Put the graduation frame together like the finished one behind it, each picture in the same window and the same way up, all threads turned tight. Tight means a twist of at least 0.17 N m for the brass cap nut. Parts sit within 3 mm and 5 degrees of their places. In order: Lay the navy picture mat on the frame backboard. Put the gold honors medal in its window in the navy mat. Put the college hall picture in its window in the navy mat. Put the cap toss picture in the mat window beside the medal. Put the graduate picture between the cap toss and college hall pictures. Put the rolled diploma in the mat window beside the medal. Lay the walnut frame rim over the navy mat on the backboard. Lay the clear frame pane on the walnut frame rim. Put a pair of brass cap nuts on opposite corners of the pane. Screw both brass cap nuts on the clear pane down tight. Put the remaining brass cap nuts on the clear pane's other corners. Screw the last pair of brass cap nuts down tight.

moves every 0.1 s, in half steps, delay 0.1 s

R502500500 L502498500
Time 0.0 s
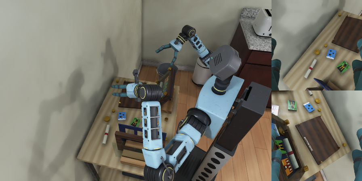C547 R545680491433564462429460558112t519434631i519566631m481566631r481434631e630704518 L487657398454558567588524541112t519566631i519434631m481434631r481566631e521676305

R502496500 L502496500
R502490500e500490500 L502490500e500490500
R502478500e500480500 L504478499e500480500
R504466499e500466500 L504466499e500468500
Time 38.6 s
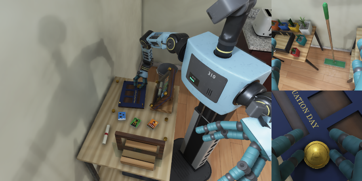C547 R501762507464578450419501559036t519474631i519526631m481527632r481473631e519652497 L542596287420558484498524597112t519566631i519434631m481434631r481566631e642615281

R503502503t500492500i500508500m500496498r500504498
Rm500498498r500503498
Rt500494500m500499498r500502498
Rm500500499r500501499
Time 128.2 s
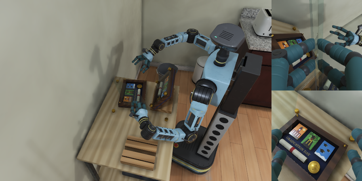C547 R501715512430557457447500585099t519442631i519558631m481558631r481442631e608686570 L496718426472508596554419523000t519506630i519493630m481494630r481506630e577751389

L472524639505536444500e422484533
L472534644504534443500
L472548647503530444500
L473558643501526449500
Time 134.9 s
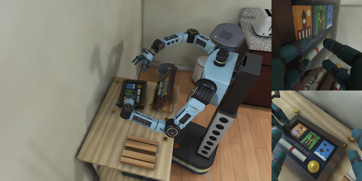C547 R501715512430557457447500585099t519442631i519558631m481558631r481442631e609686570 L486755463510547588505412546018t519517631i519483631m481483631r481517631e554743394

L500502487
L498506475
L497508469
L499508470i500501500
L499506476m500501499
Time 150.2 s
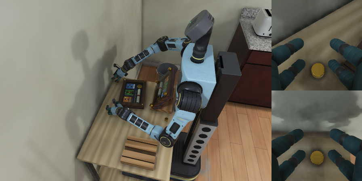C547 R451761531437577515523500597033t519475630i519524630m481524630r481476630e552688545 L451760450449552569580500559034t519525631i519475630m481475630r481525630e543727370

R506524498m500504501 L503524497t500502501i500497501m500497501r500503501
R504518498t500504501i500497501m500497501r500503501 L501518497t500497501i500502501m500502501r500497501
R502510499t500511500m500494500 L502512499t500497500i500502501m500502501r500498501
R502506499t500506500i500495500m500495500r500505500 Lt500495500m500503501
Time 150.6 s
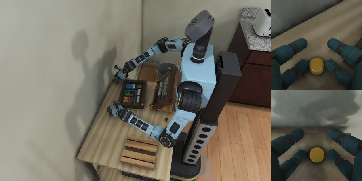C547 R451765531438577515524500597032t519475631i519524631m481524631r481476631e552690544 L452765450449552569580500560028t519523631i519479630m481479630r481521630e544727370

R502504499t500506500i500495500m500495500r500505500 L502504499t500495500i500504500m500504500r500496500
Ri500495500m500495500r500505500 L502502499t500496500i500504500m500499500r500501500
Rt500502499i500497499m500497499r500503499 Lt500499499i500503499m500504499r500496499
Rt500505498i500492497m500491497r500509497 Lt500497498i500508497m500510497r500490497
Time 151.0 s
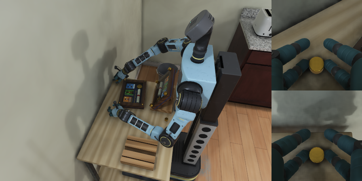C547 R452766531438577515523500597016t519485631i519517631m481519631r481481632e552690544 L452766450449552569580500560016t519516631i519484631m481480631r481520631e543727370

Rt500509496i500487494m500484494r500516494 Lt500493497i500513495m500517494r500483494
Rt500510495i500485493m500481492r500519492 Lt500491496i500515493m500519492r500481492
Rt500506497 Li500510495m500519492
Ri500495498 Lt500497499i500505498
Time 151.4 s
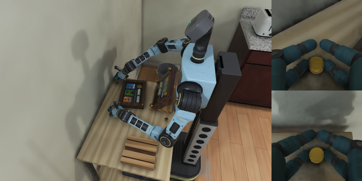C547 R452766531438577515524500597000t519493627i519506626m481518631r481482631e552690544 L452766450449552569580500560000t519509627i519496626m481482631r481517631e543727370

Rt500497502i500504502m500491497r500509497 Lt500504502i500495503m500510497r500491497
Rt500493503i500509504m500497499r500503499 Lt500508503i500489504m500504499r500497499
R501490497 L502490499
R501474497t500501500i500499500m500490497r500511497 L502474499t500499500i500499500m500511496r500489496
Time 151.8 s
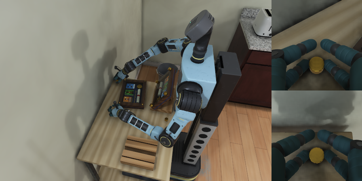C547 R452766531438577515524500597008t519487630i519512629m481519631r481481631e552690544 L452766450449552569580500560011t519515630i519488629m481482631r481519631e543727370

R507452497500494500500t500508497i500489495m500482493r500518493 L503452501500502500500t500492497i500511496m500518493r500482493e501500502
R516428496500486500500t500508496i500488494m500481492r500519492 L505430507502506499500t500491496i500513494m500519492r500481492e496498500
R533408491500472500500i500492496 L515418526503514497500t500495498i500509496e487498505
R554390484500456500500t500492504i500509505m500496501r500503501 L530416557503520497500i500504498r500482493
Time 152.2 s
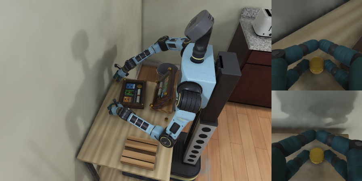C547 R453757530437577512518500598000t519493627i519505626m481518631r481482630e555686548 L453757451451552570582499558000t519509627i519496626m481482631r481518630e543727370

R582382478500442500500t500492504r500504501e585418567 L543432580502524499500t500504502i500495502m500510497r500491497
R605386470498434501500m500495500 L551460587501522502500t500508503i500489504m500503499r500497499
R628402463498430501500m500494499r500506499 L548486575499518503500
R642424455498428501500m500493498r500507498 L538500551499512503500t500499500i500500501m500511496r500489497
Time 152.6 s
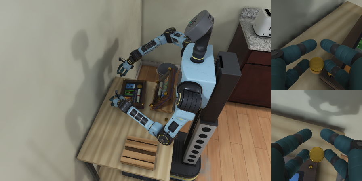C547 R467740526436577492487500599012t519485631i519514631m481519633r481481633e570674558 L459749464460552576588499548011t519515630i519488629m481481631r481519631e541726374

R651450451500426500500i500501500m500492498r500508498 L525504531499508503500t500492497i500511496m500518493r500482494
R656476447500424500500 Lt500491496i500513494m500519492r500481492
R652506449500422500500m500491497r500509497
R646540451497420499500m500490497r500510497 Lt500498499i500504498r500482493
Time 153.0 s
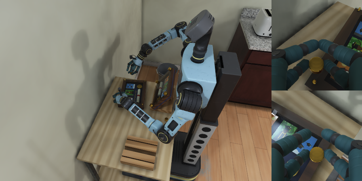C547 R490735519444577469450499586013t519485631i519515631m481518633r481482632e588666561 L462750468462552577589500545000t519509627i519496626m481482631r481517630e541726376

R624564460497424499500 L501500497t500504502i500495502m500510497r500491497
R595578468498434501500m500489496r500511496 Lt500508503i500489504m500504499r500497499
R564574478498448501500
R540558486498464501500m500488496r500512496 Lt500499500i500499500m500511496r500490497
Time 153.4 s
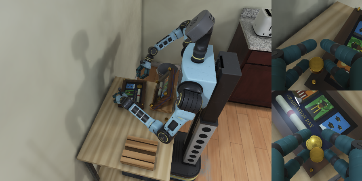C547 R507746513459576450422500563013t519485631i519515631m481518632r481482632e593666561 L462750468462552577590500545011t519515630i519488629m481481631r481518631e541726376

R523536493500478500500m500487495 Lt500492497i500511496m500518493r500482493
R513518495r500513495 Lt500491496i500513494m500519492r500481492
Rm500486495 Li500509496
Rm500486495r500514495 Lt500498499i500504498
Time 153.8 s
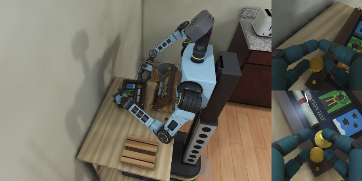C547 R510750512464576446417500555013t519485631i519515631m481518632r481482632e592667561 L462750468462552577590500545000t519509627i519496626m481482631r481517630e541726376

Rm500485494 Lt500504502i500495502m500510497r500491497
Rr500515494 Lt500508503i500489504m500504499r500497499
Rm500484494 Li500490504
R503500503m500484493r500516494 L503500492497500499500t500499500i500501500m500511496r500489496
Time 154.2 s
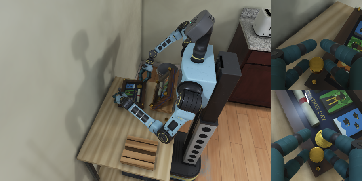C547 R510750512464576446416500555013t519485631i519515631m481518632r481482632e592667561 L462750468462552577590500545011t519515630i519488629m481482631r481519631e541726376

R509502511m500483493 L507502480492500497500t500492497i500511495m500519493r500481493
R515504522r500517493 L508506471490500496500i500513494m500519492
R518506529m500482493 L509510470490500496500t500495498i500508496
R518508527r500518493 L507512475492500497500t500498499
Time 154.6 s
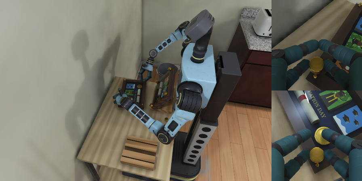C547 R511751514464576446416500555013t519485631i519515631m481518632r481482632e592667561 L463751465463555575590500545000t519509627i519496625m481482631r481518630e541726374

R515510520m500481492r500518492 L505514485t500504502i500495503m500510497r500491497
R509510511r500519492 L503514492t500507503i500489504m500503499r500497499
R504512505 L501514497499500498500i500490504
R503512501m500480492r500520492 L501512497t500500499i500499500m500511496r500489496
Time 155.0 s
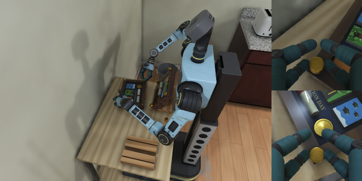C547 R513753518464576446416500555013t519485631i519515631m481518632r481482632e594666561 L464753463463557573590501545007t519514630i519490628m481482631r481519631e542726373

R501512497m500480491 Lt500493497i500511495m500518493r500482493e505502507
R501510497t500489500i500511500m500490493r500509494 Lt500494497i500509496m500516494r500484494
Rm500492494r500508494 Lt500503501i500497501m500506498r500494498
Rt500492500m500493494r500507494 Lt500513503i500483505m500496500r500504500
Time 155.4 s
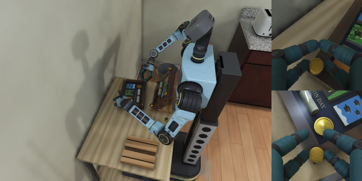C547 R513754518464576446416500555024t519479631i519519631m481518630r481482631e593667561 L464754463464558573589500545000t519510627i519495626m481482631r481518630e542727373

Rm500495496r500506496 Lt500515504i500480505m500492501r500508501
Rm500496497r500504497 Lt500510502m500492501r500508501
Rm500497499r500503498 Lm500495500
Rm500498500r500502499 Lr500502500
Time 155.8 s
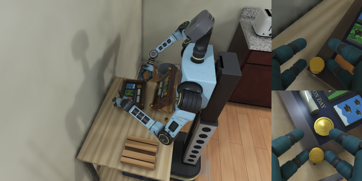C547 R513755518464576446416500555035t519475631i519525631m481518628r481481628e593667561 L464754463464558573589500545032t519525631i519477631m481475631r481525631e542727374

Rm500499500r500501500
Rm500501501r500500501
Rm500502501r500499501
Rm500503502r500498502
Rm500505502
Rr500496502
Rm500504501r500496501
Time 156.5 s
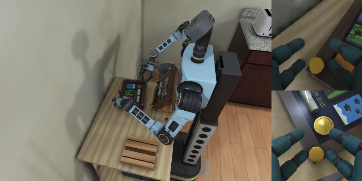C547 R513755518464576446416500555035t519475631i519525631m481523630r481478630e593667561 L464754463464558573589500545034t519525631i519475631m481474631r481526631e542727374

hold
R504498498505500496500t500498500i500502500m500503500r500497500 L503498497492500497500t500502500i500498500m500499500r500501500
R505496502513500490500 L504498494478500489500
R508496503528500480500i500501500 L506496493459500480500r500501500
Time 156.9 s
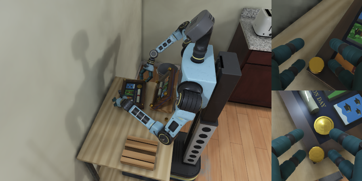C547 R513755518466578448416500555037t519473631i519527631m481526631r481474631e593667561 L464754463465561571590500544037t519527631i519474631m481474631r481526631e541726374

R510496509544500469500r500499500 L507494491438500469500e415468535
R510498513558500461500 L508496488419500460500e370440540
R510500520569500457500 L508500482405500452500e339408555
R509504522573500455500e419518496 L505504476398498451500e339382576
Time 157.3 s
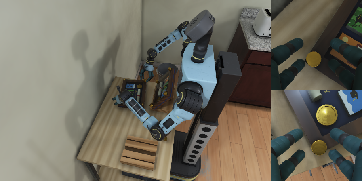C547 R516755520482593469416502554038t519473631i519527631m481527631r481473631e589668561 L466755462479587544590499544038t519527631i519473631m481473631r481527631e526720380

R508508520571502458500 L505508474399498453500e362368602
R503506518561476469500 L505504476420476457500e403380600
R495504515541430485500 L507500486450434468500e444416575
R489502509522384495500 L511496495475396482500e482460546
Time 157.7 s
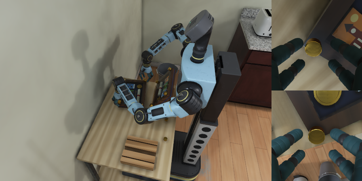C547 R516757524500600499414500550038t519473631i519527631m481527631r481473631e579671560 L467757459499600503587499549038t519527631i519473631m481473631r481527631e510706391

R481500501510354498500 L513496505491370493500e496486523
R481500495504342500500 L513496512497362497500e504498516
R477498492502338499500 L509498518500358500500e503500514
R479498487500336500500 L506500521500356500500e503498514
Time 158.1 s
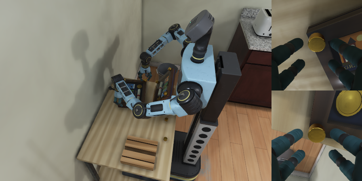C547 R513757524498600505405500468038t519473631i519527631m481527631r481473631e573671559 L469757460505600498530500595038t519527631i519473631m481473631r481527631e508701397

R482498483500336500500 L502500521500356500500
R487498484500362500500 L500500515500378500500
R493498488500410500500 L499498509500420500500
R497500493500454500500 L502498504
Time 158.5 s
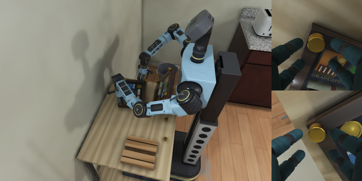C547 R511757522496600503449500414038t519473631i519527631m481527631r481473631e572671559 L469757463505600501469500595038t519527631i519473631m481473631r481527631e508701398

hold
hold
hold
hold
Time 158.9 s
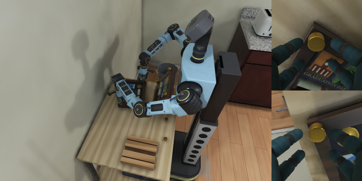C547 R510757522496600502461500408038t519473631i519527631m481527631r481473631e571671559 L469757464505600502458500591038t519527631i519473631m481473631r481527631e509701399

Rt500506500i500495500m500490500r500505500 Lt500495500i500505500m500510500r500495500
R501496497501500502500
Rt500506500i500495500m500495500r500505500 Lt500495500i500505500m500505500r500495500
R502498499501508502500t500506500i500495500m500496500r500505500 L503498497501506502500t500495500i500505500m500504500r500495500
R506498504500546500500i500495500r500505500 L503498492501536502500t500495500i500505500m500502500r500495500
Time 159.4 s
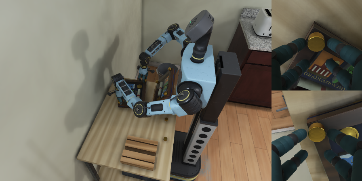C547 R510757522495600502460500408025t519480631i519521631m481519631r481479631e572671559 L469757464505600502459500591026t519521631i519479631m481481631r481521631e509701398

R510500509500592500500t500502499i500497499m500497499r500503499 L505500485501574502500t500498499i500503499m500503499r500497499
R515498511500628500500t500505497i500492497m500492497r500508497e504502500 L503498481500604500500t500494498i500509497m500509497r500491497
R518498512500646500500t500510496i500486495m500486495r500513495e507500501 L502498480500620500500t500490496i500516494m500516494r500485494
R521498509500652500500t500513495i500482493m500483493r500516493e507500501 L500498478499624498500t500488495i500520492m500518492r500483493
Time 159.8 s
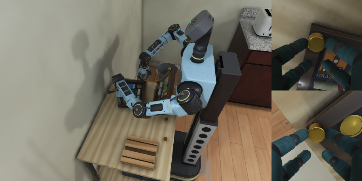C547 R512757524496600504424500435021t518482630i519519630m481514629r481485629e572671559 L469757462505600500494500600021t519518631i519481631m481487629r481515629e508701397

R523498504500654500500r500512495e507502501 L496498480500626500500t500489496m500512495
R525498498500654500500t500513496i500482493e506506500 L492498480500626500500t500489496i500520492r500492497
R524498495500656500500e507502501 L491498482502626499500r500493497
R522498491500656500500m500494497 L487498484502626499500i500519493
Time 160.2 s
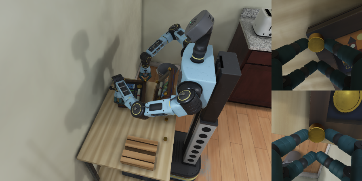C547 R515757525500600505401500511019t518483630i519518630m481505626r481493626e574671560 L468757459504600497558501582019t519517630i519482631m481495627r481507627e505698394

R520498485500656500500t500512496i500483494m500495498r500505498 L486498486500626500500
R517498482500656500500t500511496i500485495m500496499r500504499 L483498490500626500500t500490497i500518494m500506498r500494498e489482500
R513498479500656500500t500510497i500487496m500498500r500502500 L482498492500626500500m500505498r500495498e491484504
R510498477500656500500t500509497i500488496m500499500r500501500 L481498497500626500500i500517494
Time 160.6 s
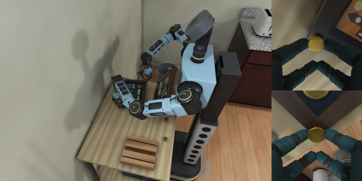C547 R519757522504600503450500586019t518482631i519518631m481505627r481492627e575672560 L465757457501600495598500520019t519517630i519482631m481495627r481507627e502695393

R505498476500656500500t500506498i500491497m500499500r500501500 L482498499500628500500t500493498i500512496m500503499r500497499
R500498474500656500500t500502499i500497499m500500499 L482498503500628500500t500497500i500504499m500501500r500499500
R497498477500640500500t500499500i500501500m500501500r500499500 L484498504500614500500t500501500i500499500m500499500r500501500
R498498490500562500500t500497500i500503500m500503500r500497500 L496498502500540500500t500503500i500496500m500497500r500503500
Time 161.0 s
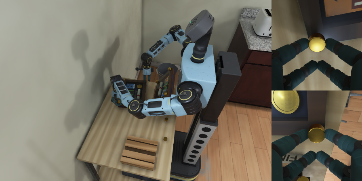C547 R519757519505600499529500596022t518481631i519519631m481506627r481492628e575674559 L462757457498600495589500455021t519519631i519481631m481494628r481508628e501691393

R502498504500470500500t500495500i500505500m500505500r500495500e496492502 L509500494500454500500t500505500i500495500m500495500r500505500
R503498514500394500500t501492500i500508500m500514502r500488502 L519500492500384500500t500508500i500492500m500485502r500513502
R503498518500356500500t501495500i500505500m500515503r500487503 L525500492500350500500t500505500i500495500m500485503r500513503e515526500
R499498520500342500500m500513503r500489503 L525498498500338500500t500502500m500487503r500511503e517528504
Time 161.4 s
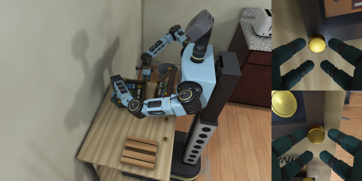C547 R519757520505600500499500600036t519474631i519526631m481517629r481482629e575673560 L464757457499600495599500490035t519526631i519474631m481483629r481518629e501693393

R496496521500338500500r500493502 L528496504500334500500m500492502r500507502e520530507
R489496520500336500500m500504501r500496501 L525496509500334500500
R485496517500336500500 L522496512500334500500
R481498512500336500500m500502500 L518498517500334500500
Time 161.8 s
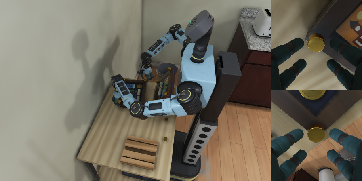C547 R517757524503600504423500564036t519474631i519526631m481525631r481475631e575672560 L468757458504600497571500570036t519526631i519474631m481475631r481525631e504697394

R479498506501336502500r500499500 L512498519500332500500m500499500r500501500
R477498501501338502500 L506500521500332500500e523520525
R477498496501338502500 L501498523500332500500e524518527
R477498492503336501500 L496500521500334500500e516510524
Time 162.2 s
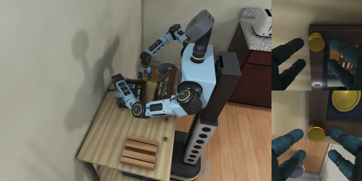C547 R514757524499600505401500483036t519474631i519526631m481526631r481474631e574671560 L469757462505600501490500599036t519526631i519474631m481474631r481526631e507700397

R479498487503336501500 L491498521500334500500e511504521
R484498481502336499500e481492497 L487500516500334500500e502496516
R486498477500336500500e482492499 L484498513500332500500e502494516
R492498475500336500500e484492498 L480498508500332500500e498490512
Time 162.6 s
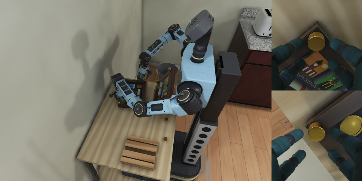C547 R511757522496600503450500413036t519474631i519526631m481526631r481474631e572671559 L467757465503600504416500555036t519526631i519474631m481474631r481526631e509701399

R498498473500336500500e488494498 L477498503500332500500e498492512
R502498473500336500500e490496497 L478498498500334500500e494490507
R508498473500336500500e491496499 L477498492500334500500e495492504
R512500476501336502500e494496500 L479500487500334500500e494492500
